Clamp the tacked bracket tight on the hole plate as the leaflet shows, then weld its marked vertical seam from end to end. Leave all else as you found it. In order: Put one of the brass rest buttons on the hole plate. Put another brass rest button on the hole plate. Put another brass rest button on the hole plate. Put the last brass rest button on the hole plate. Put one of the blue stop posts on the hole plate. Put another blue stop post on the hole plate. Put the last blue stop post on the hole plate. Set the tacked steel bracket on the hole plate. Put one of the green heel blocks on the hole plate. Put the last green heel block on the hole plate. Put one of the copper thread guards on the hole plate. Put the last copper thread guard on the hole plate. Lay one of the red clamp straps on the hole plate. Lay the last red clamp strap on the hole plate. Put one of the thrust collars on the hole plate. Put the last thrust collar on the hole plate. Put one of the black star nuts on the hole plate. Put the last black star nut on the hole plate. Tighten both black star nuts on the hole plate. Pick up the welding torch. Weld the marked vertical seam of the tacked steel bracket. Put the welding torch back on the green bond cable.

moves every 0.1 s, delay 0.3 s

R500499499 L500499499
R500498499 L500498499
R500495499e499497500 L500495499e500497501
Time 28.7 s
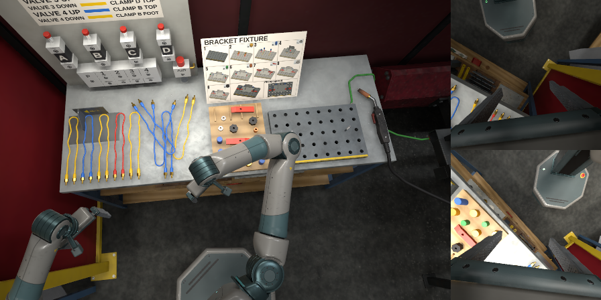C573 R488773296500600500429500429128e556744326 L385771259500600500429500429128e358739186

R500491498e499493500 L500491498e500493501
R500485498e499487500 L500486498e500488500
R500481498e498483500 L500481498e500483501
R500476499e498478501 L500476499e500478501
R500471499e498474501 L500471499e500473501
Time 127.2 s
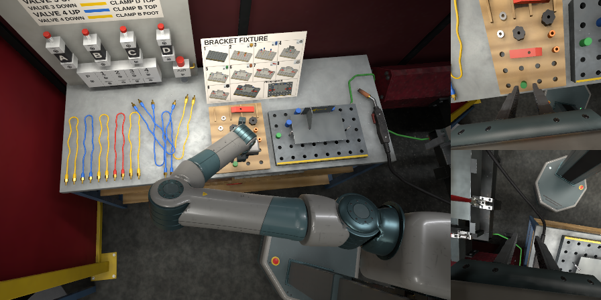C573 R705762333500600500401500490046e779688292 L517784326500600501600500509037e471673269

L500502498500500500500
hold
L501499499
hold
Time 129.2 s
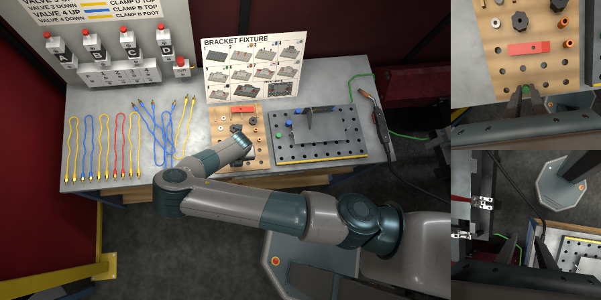C573 R705762333500600500401500490046e779688292 L515797325500600500600500509021e471676276

L507458501e497495479
L514449503e498495481
L525449506
L537454509
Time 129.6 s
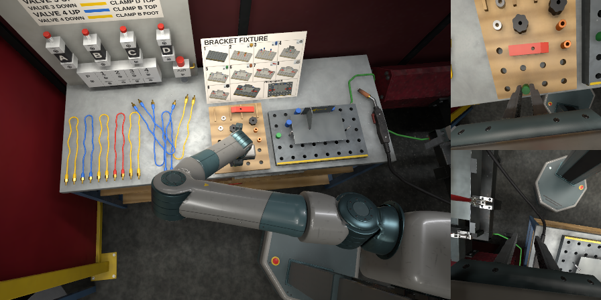C573 R705762333500600500401500490046e779688292 L515793325500600500600500509021e471675274

L551463513
L561472517
L569481519
L573488520
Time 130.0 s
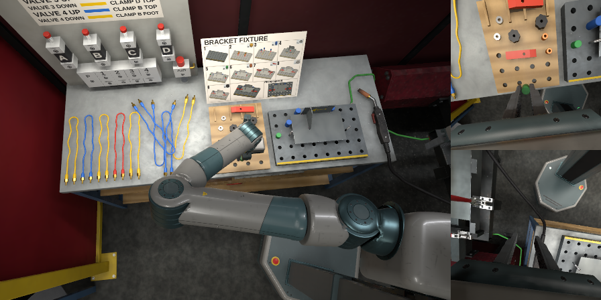C573 R705762333500600500401500490046e779688292 L523778327500600500600500509021e471674270

L575493520
L575496520e536522585
L576498520e542520585
L576499520e549519583
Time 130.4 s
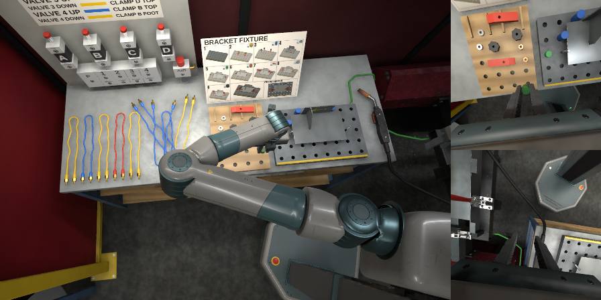C573 R705762333500600500401500490046e779688292 L544772333500600500600500509021e474679288

L576499520e555516580
L575498520
L575498520
L575498520
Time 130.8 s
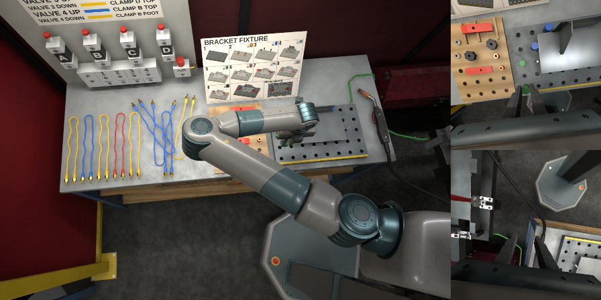C573 R705762333500600500401501490046e779688292 L568772340500600500600500509021e486686314

L576499521
L576499520e572511552
L576499520e574510546
L575499521e574508540
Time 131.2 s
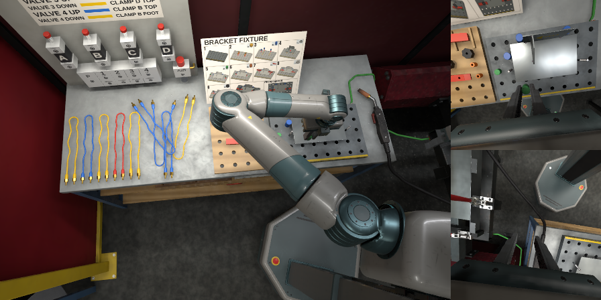C573 R705762333500600500401500490046e779688292 L591772347499600500600501509021e505691336

L575500520e575506535
L575502520
L573506520
L570512519
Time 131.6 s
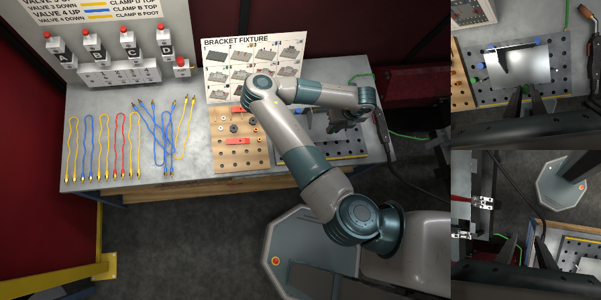C573 R705762333500600500401500490046e779688292 L618772354499600499600501509021e534695354

L562519517
L551526514
L535531509
L520532506
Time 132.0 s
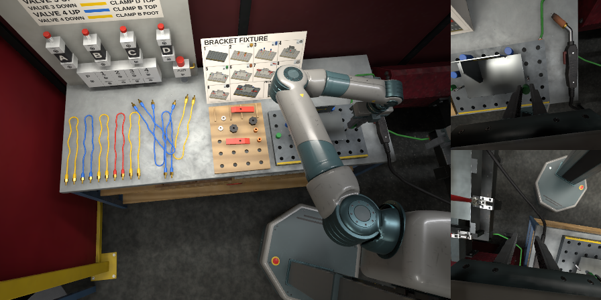C573 R705762333500600500401500490046e779688292 L638775360499600499600501509021e551697360

L509528503
L503521501
L500512500
L499507499
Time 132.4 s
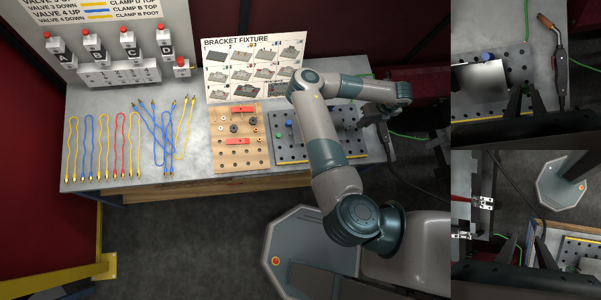C573 R706762333500600500401500490046e779688292 L649784363499600499600501509021e565703361

hold
hold
hold
hold
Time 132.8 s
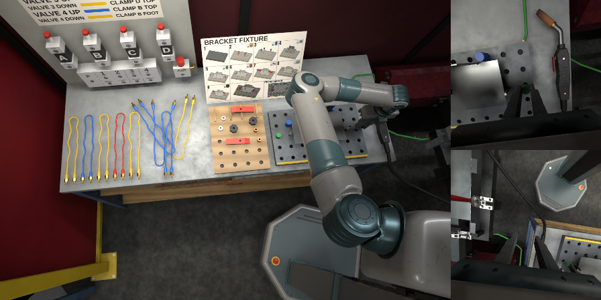C573 R705762333500600500401500490046e779688292 L650789363500600500600500509021e566706361

hold
hold
L498499499
hold
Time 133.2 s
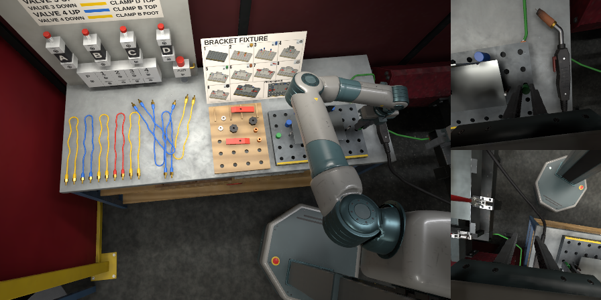C573 R705762333500600500401500490046e779688292 L650789363500600500600500509021e566706361

hold
hold
hold
L499503499
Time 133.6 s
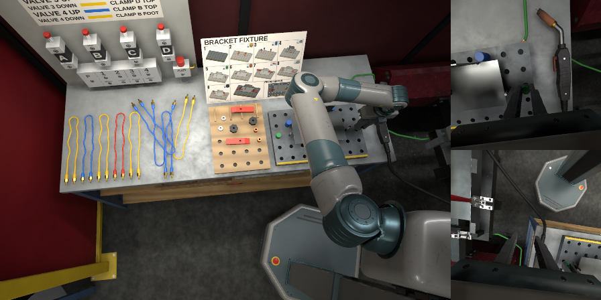C573 R705762333500600500401500490046e779688292 L650789363500600500600500509021e566706360

L498507499
L498511499
L499512499
L499512499
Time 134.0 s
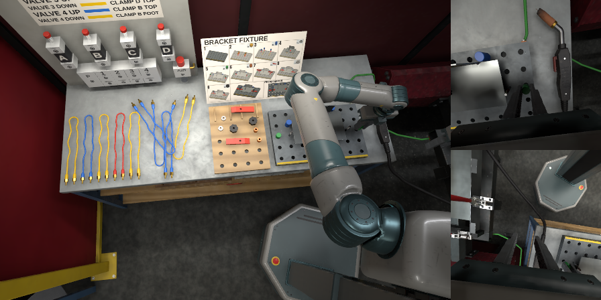C573 R705762333500600500401500490046e779688292 L650790363500600500600500509021e566707360

L498512499
L498508499
hold
hold
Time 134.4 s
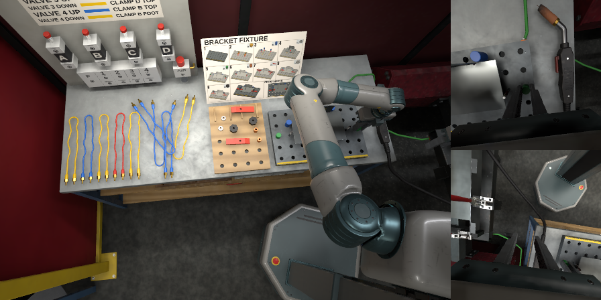C573 R705762333500600500401500490046e779688292 L650793363500600500600500509021e566709360

hold
hold
L499502499500500500514
L499502499500500500510
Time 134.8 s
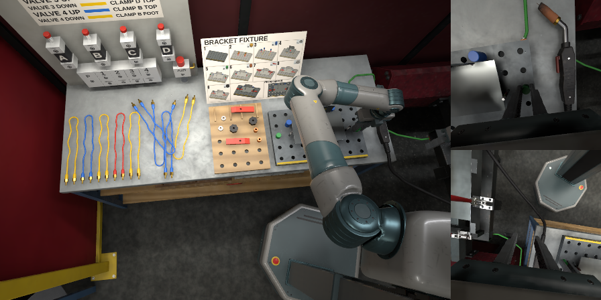C573 R706762333500600500401500490046e779688292 L650794363500600500600500509021e566710359

hold
hold
L499491499e501493502
L499479499500501500500e501486504
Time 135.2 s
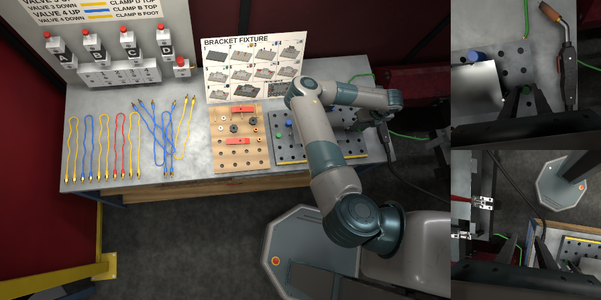C573 R705762333500600500401500490046e779688292 L649795363500600500600500509031e566710359

L498463499500504500500e499475507
L497447499500509500500e496468508
L491438498500512500500
L482438497500513500500
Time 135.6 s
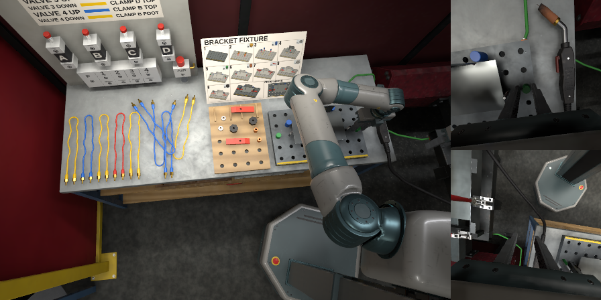C573 R705762333500600500401500490046e779688292 L649792363500600500600500509031e566708360

L469447495500514501500
L456458494500514501500
L443471492500514501500
L433482491499515500500
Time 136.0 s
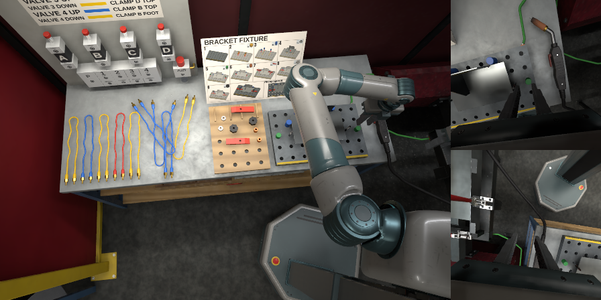C573 R706762333500600500401500490046e779688292 L646774363500600500600500497031e563698362

L427491490499516500500
L423496490499516500500e428490472
L422498490500516501500
L422499490500516501500
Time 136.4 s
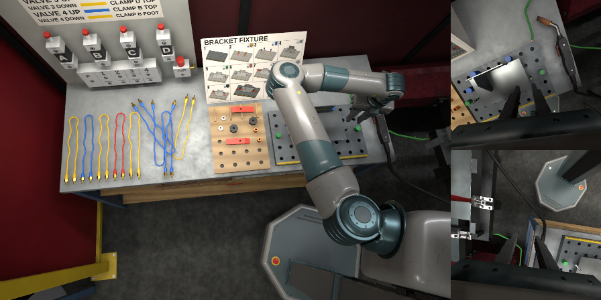C573 R705762333500600500401500490046e779688292 L629765361500600501598500481031e547691360

L423499489500516501500
L423499489499516500500
L423499489499517501500
L423499489499517501500e438488444
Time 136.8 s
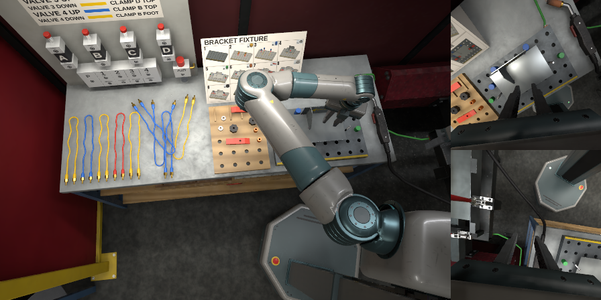C573 R705762333500600500401500490046e779688292 L602764358500600501592500462031e518687347

L423499489500517501500
L423499489500516500500
L424501489500516500500
L426505489500516500500
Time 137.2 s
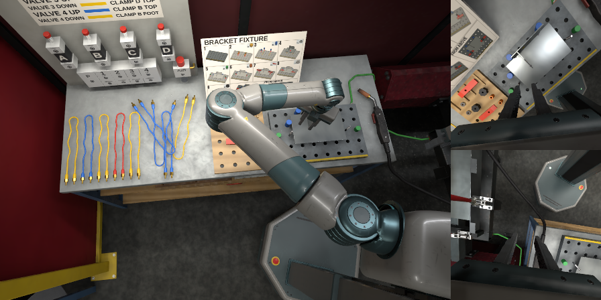C573 R705762333500600500401500490046e779688292 L581764356500600500585500447031e502685334

L432513491500515501500
L442524492500514501500
L455535494500513501500
L468544496500513501500
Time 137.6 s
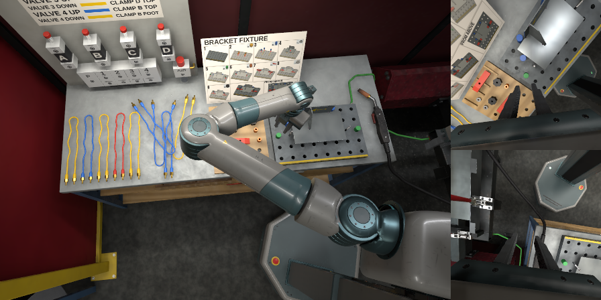C573 R705762333500600500401500490046e779688292 L557765353501600501574500433031e485682313

L480546497500512501500
L489544497500510501500
L496535498501507500500
L499526498
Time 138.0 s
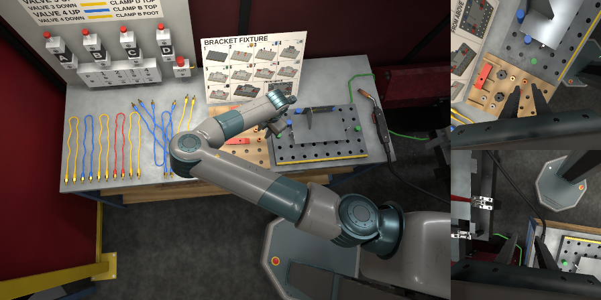C573 R705762333500600500401500490046e779688292 L542778351500600500563500422031e479683301

L500516499
hold
hold
hold
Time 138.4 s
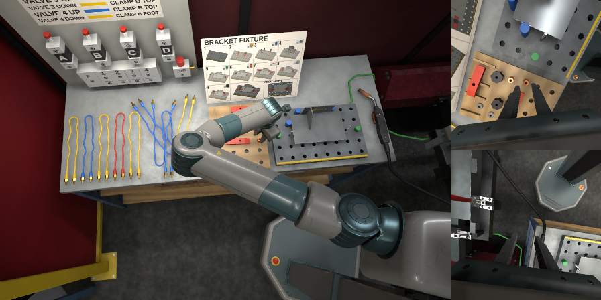C573 R705762333500600500401500490046e779688292 L540788351500600500558500418031e480685303

hold
hold
hold
L502499499
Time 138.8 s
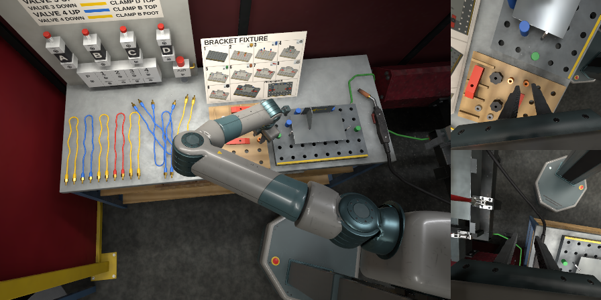C573 R705762333500600500401500490046e779688292 L540789351500600501558500418031e480685303

hold
hold
hold
hold
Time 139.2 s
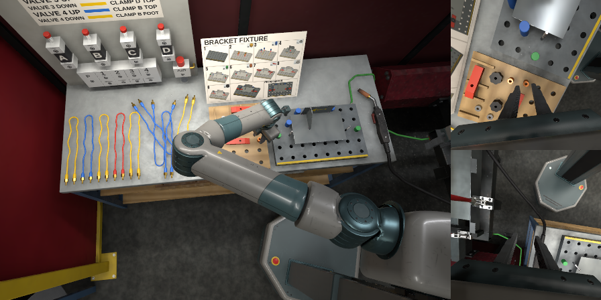C573 R705762333500600500401500490046e779688292 L541789351500600501558500418031e480685303

L501507498
L501515498
L501520498e506505511
L500519499
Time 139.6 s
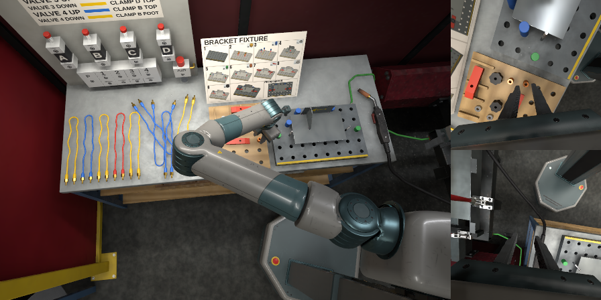C573 R705762333500600500401500490046e779688292 L541789351500600501558501418031e480686303

L500513500
L501507499500500500500
hold
L501500499500500500469
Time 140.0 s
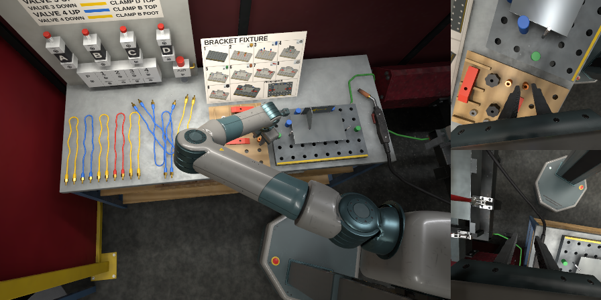C573 R705762333500600500401500490046e779688292 L541795351500600501558500418031e481687305

L500499499
hold
hold
L501497499500501500500
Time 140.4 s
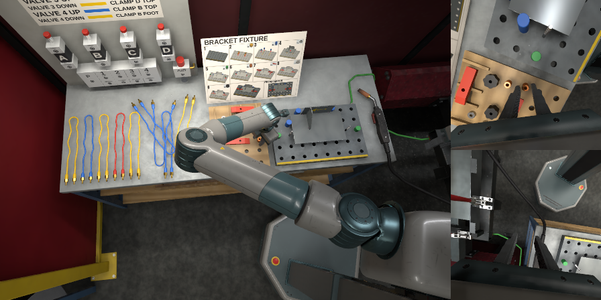C573 R705762333500600500401500490046e779688292 L541797351500600500558500418017e482687306

L501486499500503500500
L502473499500506500500
L506456500500511500500
L511446500500515500500
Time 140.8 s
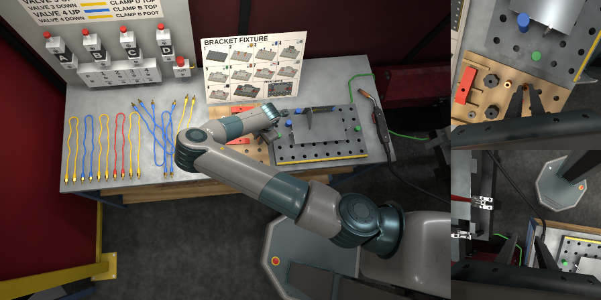C573 R705762333500600500401500490046e779688292 L541797351500600500557500418017e482687306

L519444502500517501500
L527450503500517501500
L537462505499516501500
L544473506499516500500
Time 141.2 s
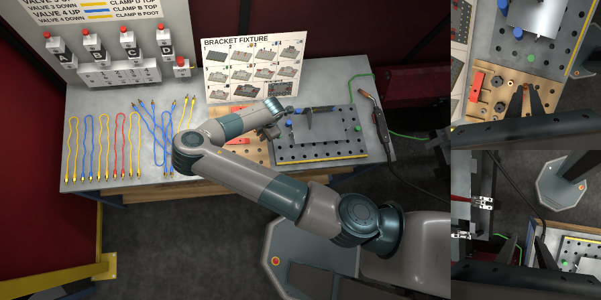C573 R705762333500600500401500490046e779688292 L543784351500600501547500412017e480684303

L551485508499516500500e525502545
L554494508500517500500
L552501507500516500500
L546506506500514500500
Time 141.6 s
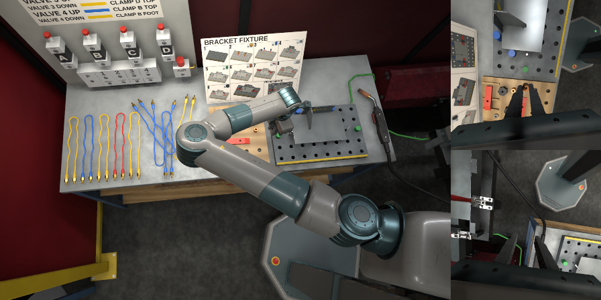C573 R705762333500600500401500490046e779688292 L554772353500600500531500405017e483683309

L534512504500511499500
L522516502501508499500
L512516501
L506513499
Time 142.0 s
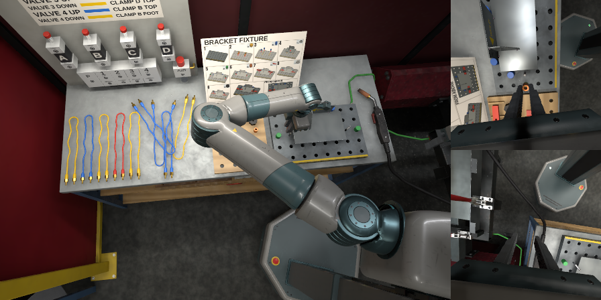C573 R705762333500600500401500490046e779688292 L571773356499600500513500401017e494686325

L502509499500501500500
L501505499
hold
hold
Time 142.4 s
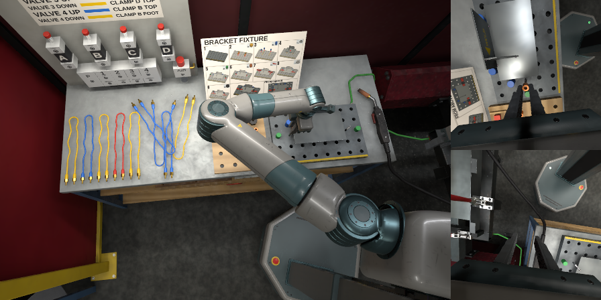C573 R705762333500600500401500490046e779688292 L574778356500600500509500400017e496688328

hold
hold
L500504499
L500509499
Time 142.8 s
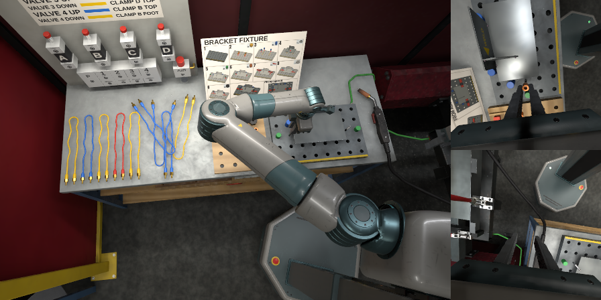C573 R705762333500600500401500490046e779688292 L574779356500600500509500400017e497689328

L500516499
L500521499
L500526499
L501530499e508512506
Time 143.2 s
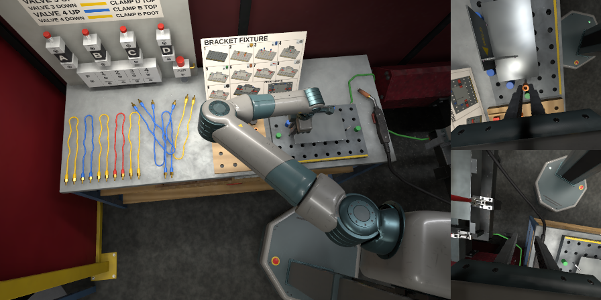C573 R705762333500600500401500490046e779688292 L574781356500600500509500400017e497689328

L501528499e508511506
L500524499e506508505
hold
L500507499
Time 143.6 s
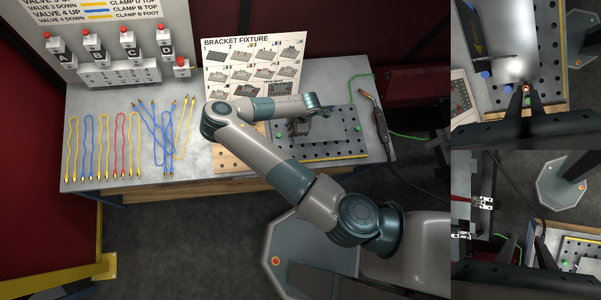C573 R705762333500600500401500490046e779688292 L574789356500600500509500400017e498692329

hold
hold
hold
L500500499500500500515
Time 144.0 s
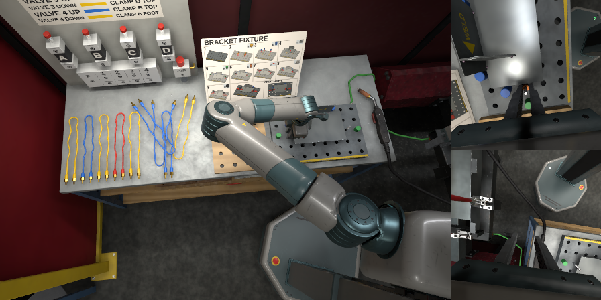C573 R705762333500600500401500490046e779688292 L574794356500600500509500400017e500694330

L500500499500500500510
hold
hold
L501497499
